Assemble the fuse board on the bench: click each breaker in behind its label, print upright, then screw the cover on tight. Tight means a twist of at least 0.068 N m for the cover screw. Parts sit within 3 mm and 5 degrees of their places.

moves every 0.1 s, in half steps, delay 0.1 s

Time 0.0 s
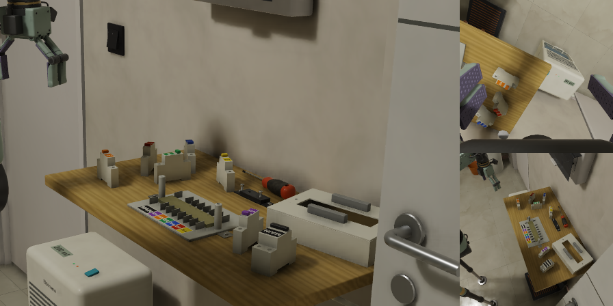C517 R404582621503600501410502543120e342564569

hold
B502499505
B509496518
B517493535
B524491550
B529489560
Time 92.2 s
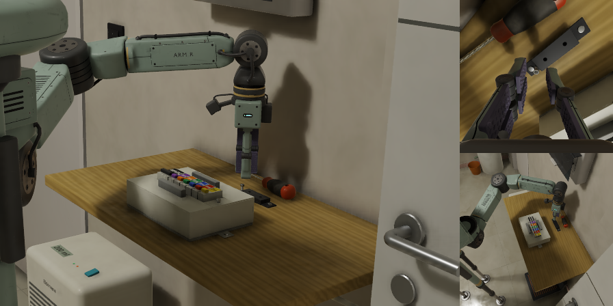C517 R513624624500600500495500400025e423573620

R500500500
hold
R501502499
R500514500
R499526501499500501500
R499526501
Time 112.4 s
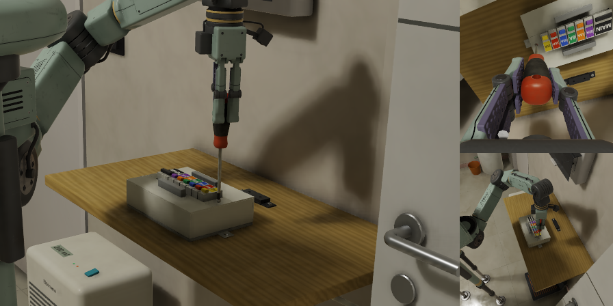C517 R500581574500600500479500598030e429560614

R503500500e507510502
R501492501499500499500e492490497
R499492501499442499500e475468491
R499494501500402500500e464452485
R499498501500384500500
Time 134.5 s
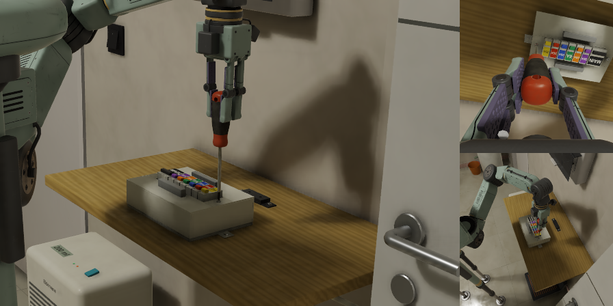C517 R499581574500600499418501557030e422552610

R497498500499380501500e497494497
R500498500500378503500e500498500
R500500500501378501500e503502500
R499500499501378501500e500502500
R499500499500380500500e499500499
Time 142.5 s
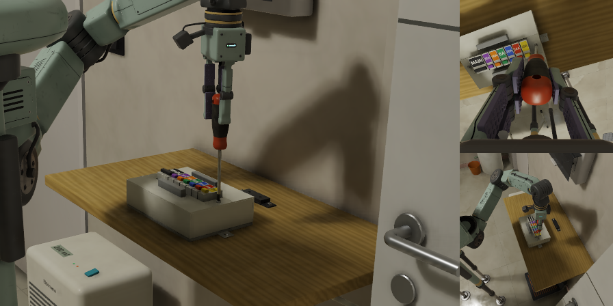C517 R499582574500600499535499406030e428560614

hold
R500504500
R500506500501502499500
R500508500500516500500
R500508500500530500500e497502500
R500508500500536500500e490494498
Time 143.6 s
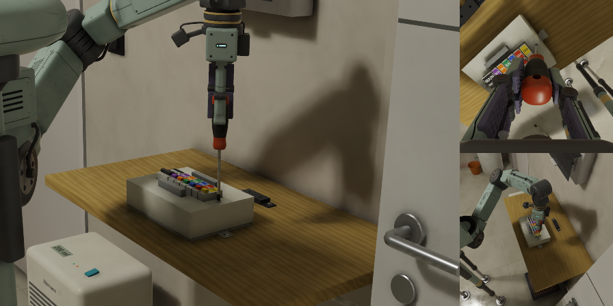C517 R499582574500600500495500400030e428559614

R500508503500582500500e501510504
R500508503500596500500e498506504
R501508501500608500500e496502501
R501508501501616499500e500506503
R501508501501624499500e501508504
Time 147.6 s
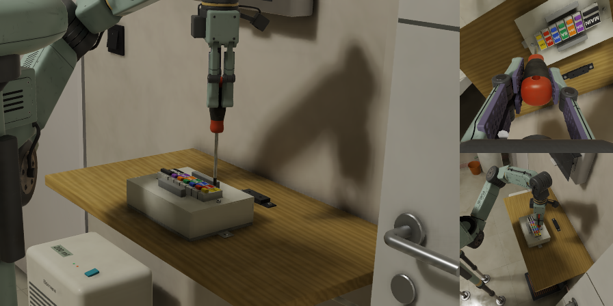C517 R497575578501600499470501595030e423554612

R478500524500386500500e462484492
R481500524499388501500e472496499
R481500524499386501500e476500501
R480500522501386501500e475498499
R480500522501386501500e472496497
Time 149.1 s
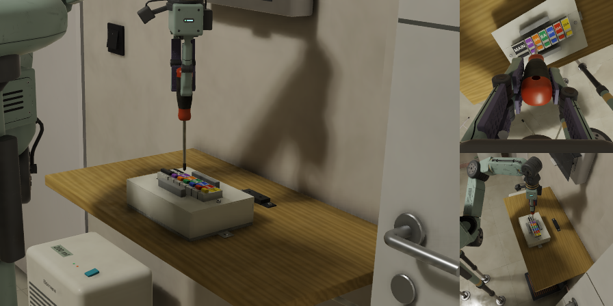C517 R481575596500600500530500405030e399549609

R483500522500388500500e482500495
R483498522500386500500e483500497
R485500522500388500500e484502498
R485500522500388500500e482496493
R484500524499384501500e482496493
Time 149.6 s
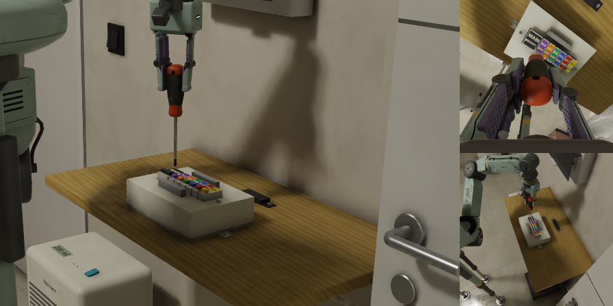C517 R477575602501600500598500478030e394550608

R481498524500386500500e483502497
R482500525500388500500e479494490
R482506525500394500500e479498492
R482510525500402500500e476496490
R487520518500434500500
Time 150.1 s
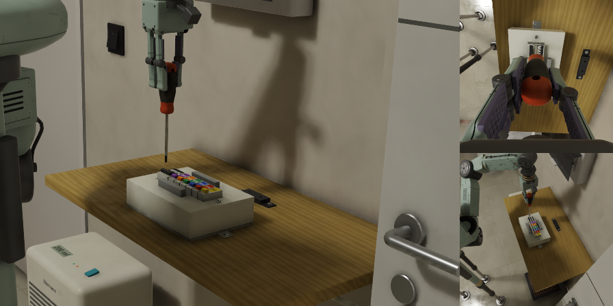C517 R473575608500600500568500573030e389549606

R493524507500466500500
R497518503500484500500
hold
hold
hold
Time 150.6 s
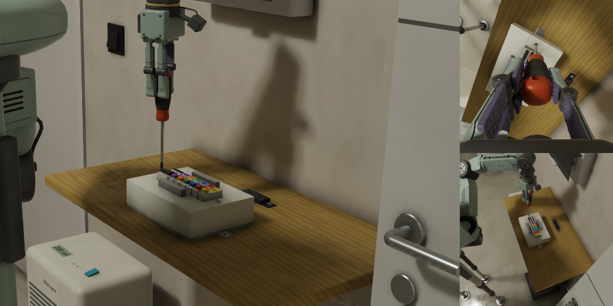C517 R471579611500600500540500592030e385549605

R501502499
R501506499
R500512500
R500514500
R500510500
hold
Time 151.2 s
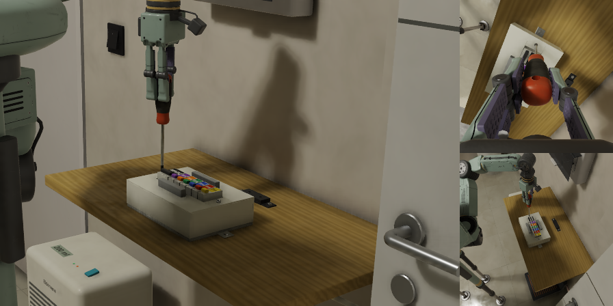C517 R471581611500600500540500592030e385549605

hold
R500508500499548501500
R500510500500596500500
R499510501499616501500e519560543
R499508501499618501500e515540527
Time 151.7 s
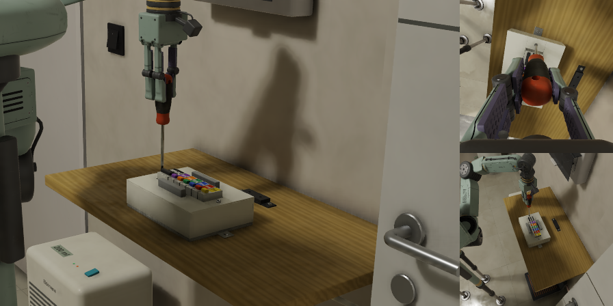C517 R471581610500600501568499574030e387554609

R499508501500616500500e510526516
R500508500500618500500e504512507
R500508500500618500500e497500500
R500508500500618500500e496500498
R499508501500618500500e497502500
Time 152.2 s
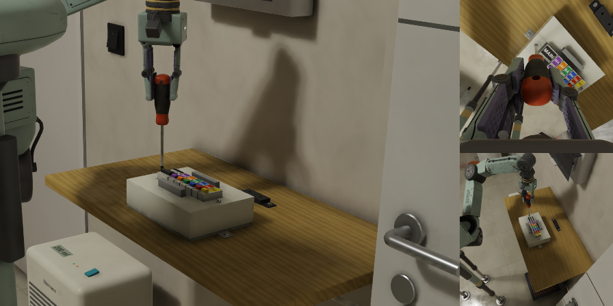C517 R470581610500600500597500475030e389560613

R500508503500616500500e501508504
R500508503500616500500e500506503
R501508501500618500500e496498498
R500508500500618500500e496500498
R499508501500620500500e496504501
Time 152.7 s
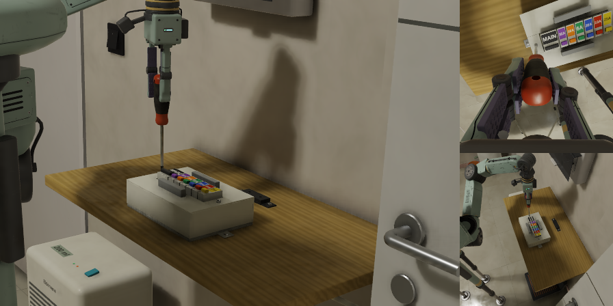C517 R470581610500600500524500403030e389559613

R500508503500620500500e498508504
R500508503500618500500e497506503
R501508501500616500500e494500497
R501508501500618500500e497504500
R501508501500618500500e500510506
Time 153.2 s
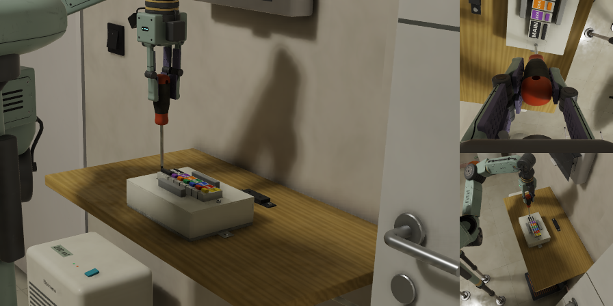C517 R470581611500600501426500433030e389559612

R501508501500620500500e500510506
R501508501497616500500e496500498
R501508501499618501500e499504501
R501508501499620501500e500506503
R501508501499620501500e499504501
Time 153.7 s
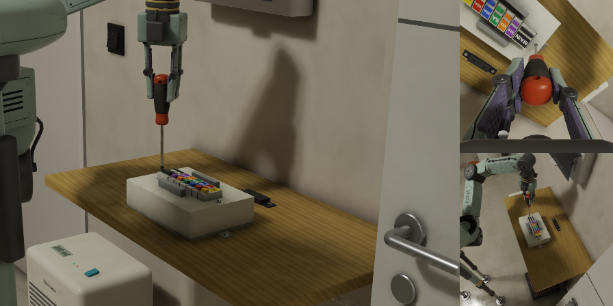C517 R470581611500600501406500533030e389560613

R501508501499616501500e505520511
R501506501499608501500e511528517
R501500501
R500492500500500500500e496488493
R497490500500442500500e484464477
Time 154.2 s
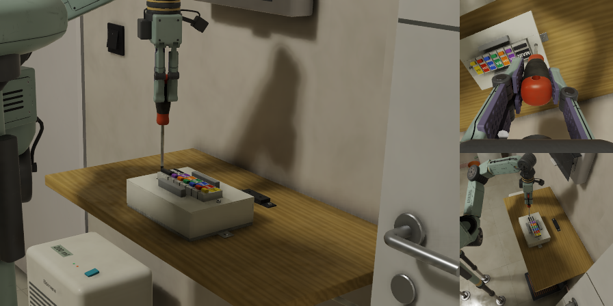C517 R471581611500600500469500595030e391563615

R497492500500402500500e474450467
R500498500500384500500e478454468
R500500500500378500500
R500500500500380500500e486472477
R499500499501380499500e493492493
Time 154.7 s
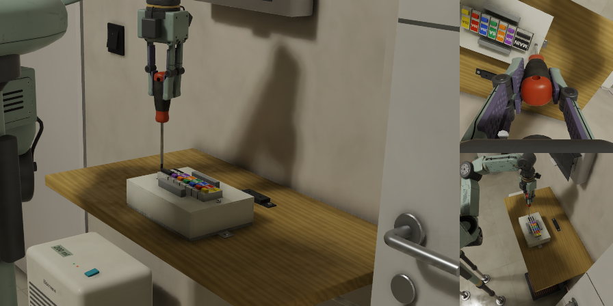C517 R470580611500600500408500540030e386552607

R500500500501380499500e499504501
R500500500500378500500e500504503
R499500499497378500500e501502501
R499500499500378500500e500500500
R500500500500380500500e499494496
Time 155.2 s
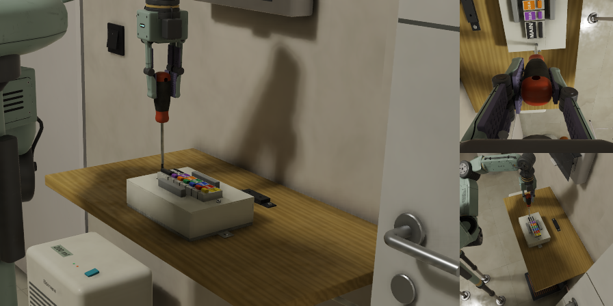C517 R470580611500600500424500435030e386551606

R501498499500378500500e499494496
R501498499500378500500e500498500
R500500500500378500500e501502501
R500500500500378500500e501502501
R500500500500380500500e500500500
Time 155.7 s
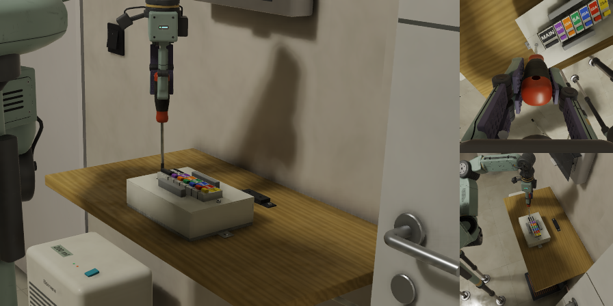C517 R470580611500600500525500403030e386550606

R501500499500378500500e500498500
R501500499500380500500e500500500
R501500501500378500500e501502501
R501500501499382499500e501506504
R500508500499402499500e501516510
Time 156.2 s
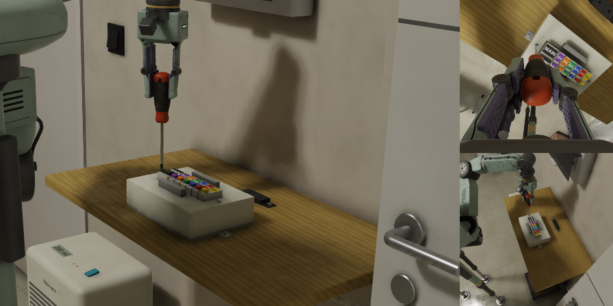C517 R470580610500600500598500481030e386550606

R500516500500428500500e500516511
R500512500500458500500e500508506
Re499504501
hold
hold
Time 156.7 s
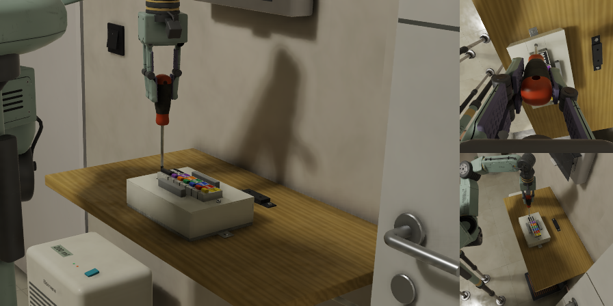C517 R471581610501600500593499536030e386552607

R500508500500550500500
R500508500500600500500
R499510501499618501500e518544530
R499510501500620500500e504520513
R497510500500622500500e497506503
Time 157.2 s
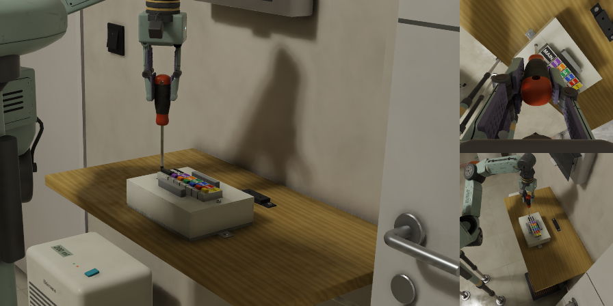C517 R471581610500600500598500481030e389559612

R499510501500622500500e497504500
R500510503500622500500e497502500
R500510503500622500500e496500498
R499510501500622500500e500508503
R500510500500620500500e498510504
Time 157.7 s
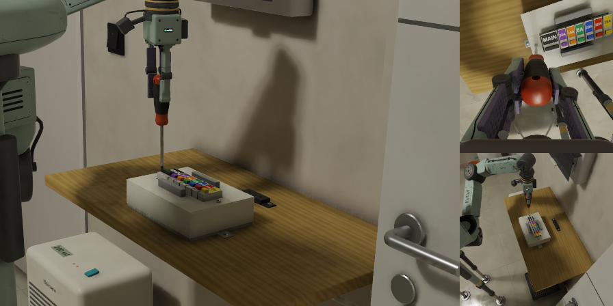C517 R470581610500600500527500404030e389559612

R501510501500624500500e499502501
R500510503500622500500e497502500
R500510503500622500500e496504501
R500510503500622500500e497502500
R501510501500624500500e499504501
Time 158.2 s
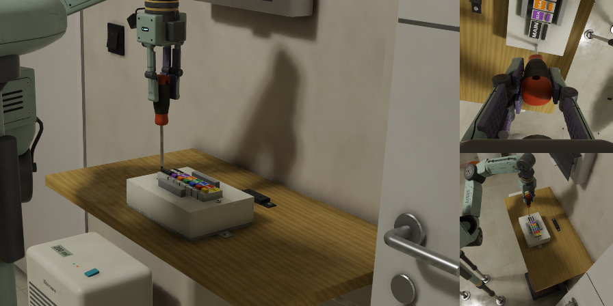C517 R470581611500600500427500432030e389560613

R501510501500622500500e499504501
R501510501500620500500e497500500
R501510501500622500500e500506503
R501510501500620500500e505516509
R501510501499622501500e511530517
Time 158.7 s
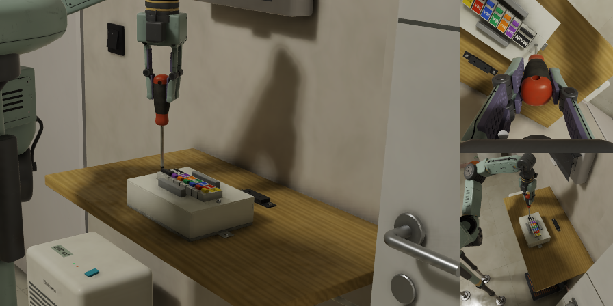C517 R470581611500600501406500535030e389560613

R501510501499624501500e510528516
R500508500499612501500e503512506
R500502500500562500500e499498499
R499494501499504501500
R499492501499444501500e485464478
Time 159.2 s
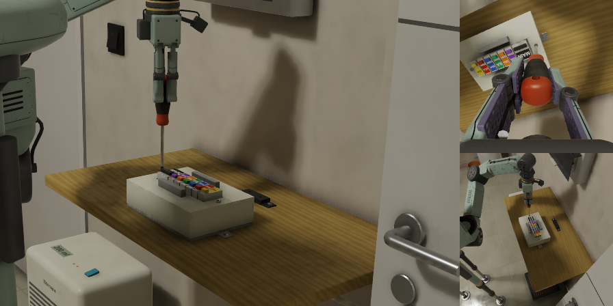C517 R470581611500600501472500596030e391563615

R497494500500402500500e474444464
R499498499501382499500e471440458
R500500500500380500500e481458468
R499500501500378500500e490480484
R499500501500378500500e496496496
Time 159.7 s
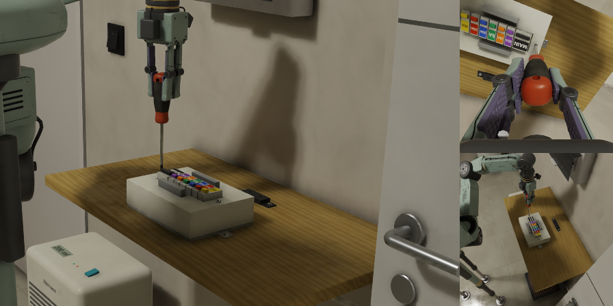C517 R470581611500600500410500544030e386551607

R500498500500378500500e499500499
R501500499500380500500e500502500
R500500497500378500500e499502501
R499500499500380500500e499498499
R500500500500382500500e497496497
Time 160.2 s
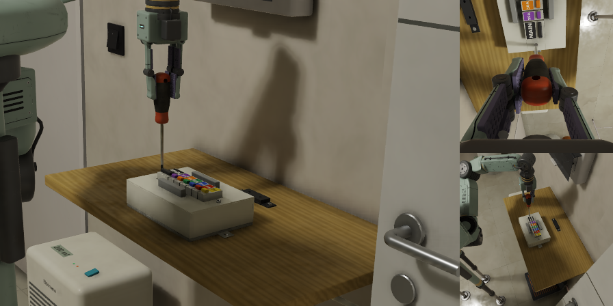C517 R470581611500600500422500437030e385551606

R500500500500380500500e500496497
R501500499500378500500e500498500
R501500499500380500500e500500500
R500500500500380500500e501502501
R500500500500380500500e503504503
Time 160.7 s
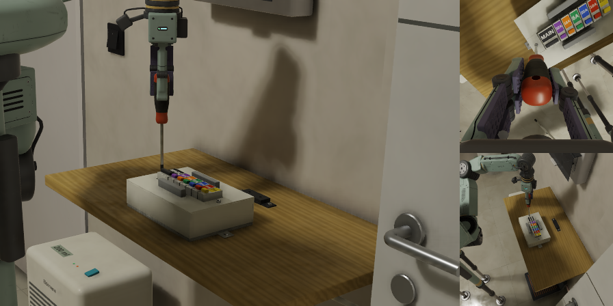C517 R470581610500600500522500402030e385550606

R500498500500378500500e501504504
R501498499500376500500e500498500
R503500500500376500500e500500500
R501502501500384500500e501506504
R501508501500404500500e497506503
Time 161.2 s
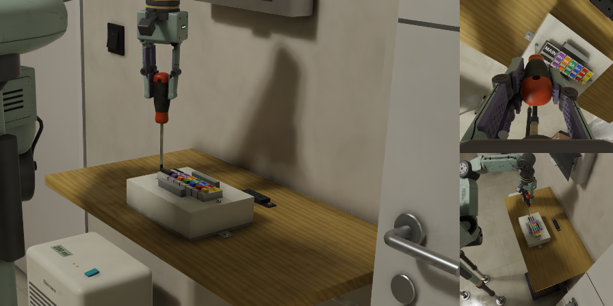C517 R470580610500600500598500478030e386550606

R500514500500428500500e498514507
R500512500500460500500e500516508
R499510501500486500500e500510506
hold
hold
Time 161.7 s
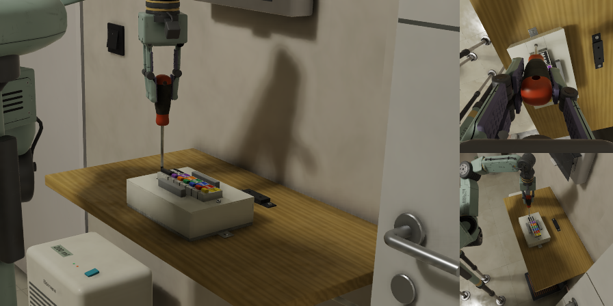C517 R471581610501600500594499533030e386552607

R500510500500550500500
R500510500501598501500
R500510500500618503500e515538527
R499510501499620501500e507520513
R499510501500622500500e498510504
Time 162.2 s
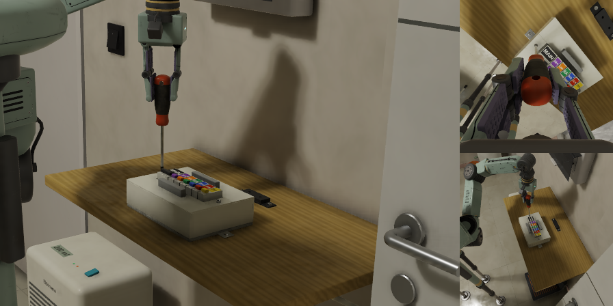C517 R471581610500600500598500479030e389559612

R499510501500624500500e499506501
R499510501500622500500e497502500
R499510501500620500500e496500498
R499510501500620500500e501508504
R500510500501620501500e501508504
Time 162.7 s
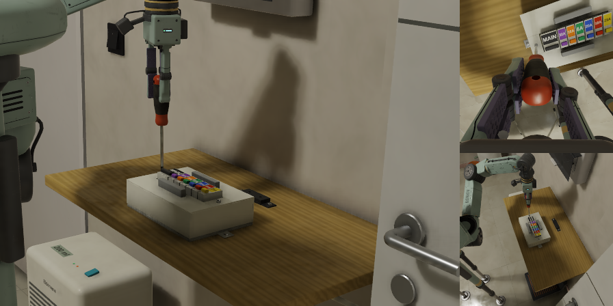C517 R470582610501600500525500403030e388560612

R501510501501622501500e499502501
R500510503500620500500e497502500
R500510503499622501500e497502500
R500510503500620500500e500508503
R501510501500622500500e497506503
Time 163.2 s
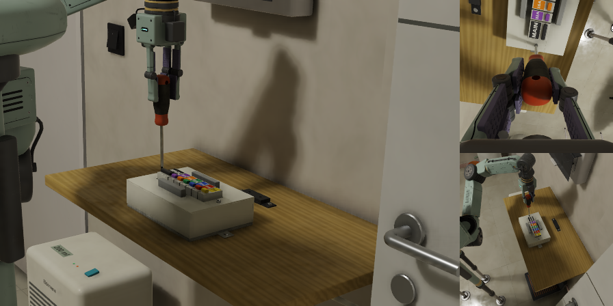C517 R470582611500600500426500433030e389560613

R501510501500622500500e497500500
R501510501500620500500e499504501
R501510501500618500500e499506501
R501510501500622500500e501508504
R501510501500622500500e510528516
